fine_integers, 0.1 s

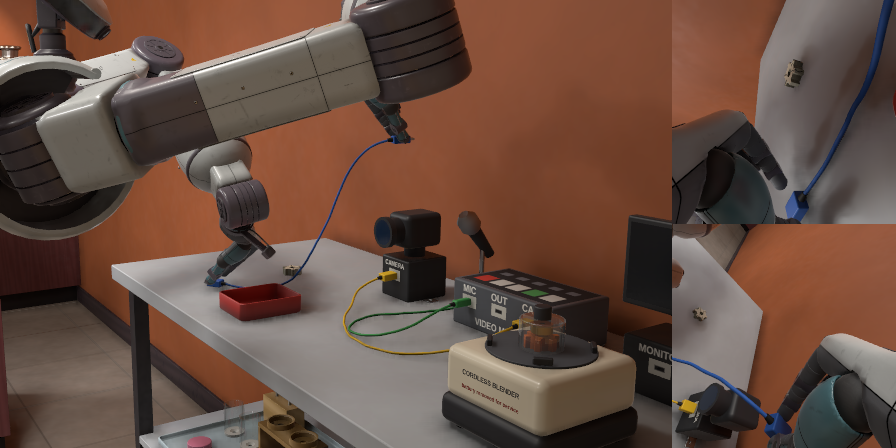R 737 -94 345, 45 -14 -88, 36 93 4, 7, tips 21 38 153, 23 76 156, 9 56 78. L 542 261 29, -33 55 -77, -83 -56 -5, 20, tips 22 -30 153, 22 -87 155, 9 -54 92. Base. Camera -203 -1279 462, 55 81 -19, 83 -56 0
73739,-9369,34537,4948,26024,-720,708,2128,3846,15301,2350,7597,15554,889,5590,7810,54190,26130,2906,-23550,12172,8177,1988,2152,-3026,15342,2228,-8707,15462,888,-5402,9225,0,0,0

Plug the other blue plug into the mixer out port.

73718,-9378,34740,4945,26013,-698,0,2202,4641,15107,2501,6592,15284,889,5593,7803,54130,26189,2073,-23550,12159,8133,1497,2150,-3360,15292,2226,-8525,15454,813,-5447,9179,-8,-6,-1
